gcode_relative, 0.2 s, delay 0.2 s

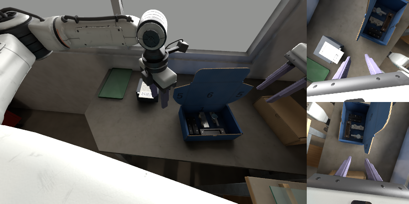R 558 -312 934, -2 18 -98, 94 33 4, 54. L 423 84 910, 8 -8 -99, -63 -78 1, 57. Base. Head 17 53. Camera 141 22 1272, 58 18 -80, 30 -96 0

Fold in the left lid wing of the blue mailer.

T1 G91 G1 X-5.9 Y30.6 Z-1.3 A0.0 B0.0 C0.0 S50.0
T2 G91 G1 X30.9 Y0.1 Z3.2 A-0.9 B-1.9 C-11.2 S60.3
